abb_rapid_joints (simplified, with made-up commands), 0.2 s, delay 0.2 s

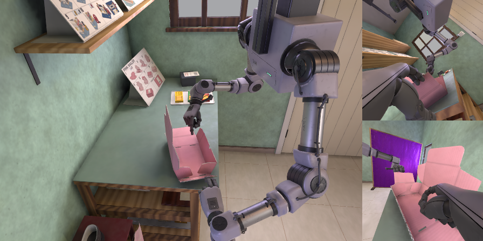R joints -22 15 125 64 -70 -29, 311 -138 891, -12 52 -85, 74 61 26, 0, tips 33 78 95, 26 110 121, 5 40 64, -11 38 58, -27 36 54. L joints 5 30 74 116 -100 -100, 355 245 880, -4 -76 -64, 3 64 -77, 75, tips 15 -2 125, 25 -92 125, 5 -91 125, -11 -40 66, -27 -37 59. Torso joints 532. Base. Camera 553 811 1653, -13 -80 -58, -98 19 -4
T_ROB_R: MoveAbsJ [-21.7,15.0,124.6,64.3,-69.7,-28.9], v10, fine, tool0;
T_ROB_R: g_MoveTo 0.0;
T_ROB_R: Set_thumb [32.7,78.0,94.8];
T_ROB_R: Set_index [26.4,109.7,121.2];
T_ROB_R: Set_middle [5.0,40.0,63.5];
T_ROB_R: Set_ring [-11.2,37.6,58.3];
T_ROB_R: Set_little [-26.9,36.4,54.2];
T_ROB_L: MoveAbsJ [4.9,30.5,73.7,116.0,-100.4,-99.9], v10, fine, tool0;
T_ROB_L: g_MoveTo 74.6;
T_ROB_L: Set_thumb [14.6,-2.1,124.8];
T_ROB_L: Set_index [24.6,-91.9,125.2];
T_ROB_L: Set_middle [5.0,-91.4,125.3];
T_ROB_L: Set_ring [-11.3,-39.9,66.2];
T_ROB_L: Set_little [-27.0,-37.4,59.3];
Set_torso [532.0];
Set_base [0.0,0.0,0.0];

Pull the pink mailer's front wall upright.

T_ROB_R: MoveAbsJ [-25.1,14.2,126.4,63.1,-67.7,-12.6], v80, fine, tool0;
T_ROB_R: Set_thumb [32.6,77.9,93.9];
T_ROB_R: Set_index [26.6,109.8,121.2];
T_ROB_R: Set_middle [5.0,39.9,64.2];
T_ROB_R: Set_ring [-11.1,37.7,58.2];
T_ROB_R: Set_little [-26.6,36.5,54.2];
T_ROB_L: MoveAbsJ [4.9,30.4,73.7,116.0,-100.4,-99.9], v10, fine, tool0;
T_ROB_L: Set_thumb [14.6,-2.2,124.8];
T_ROB_L: Set_index [24.4,-92.2,125.3];
T_ROB_L: Set_middle [5.0,-91.7,125.3];
T_ROB_L: Set_ring [-11.4,-40.0,65.7];
T_ROB_L: Set_little [-27.1,-37.3,59.4];
Set_base [-0.1,-0.1,0.0];
